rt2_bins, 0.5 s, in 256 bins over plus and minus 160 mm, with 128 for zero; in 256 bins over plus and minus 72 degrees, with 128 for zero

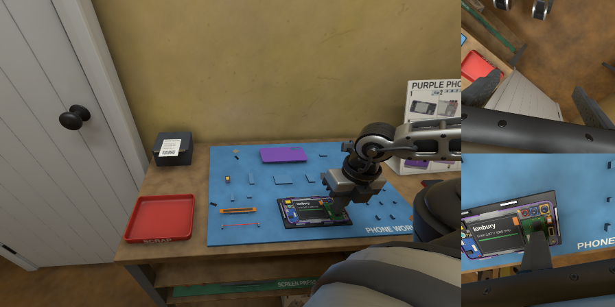R 199 -448 47, 0 0 -100, -50 -86 0, 0. L 300 150 306, 0 0 -100, 0 100 0, 110. Base. Head -35 40. Camera 110 -49 475, 63 -44 -64, -57 -82 0

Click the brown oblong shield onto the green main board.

0 97 88 139 128 128 191 199 128 128 128 128 128 128 0 128 128 128 128 128
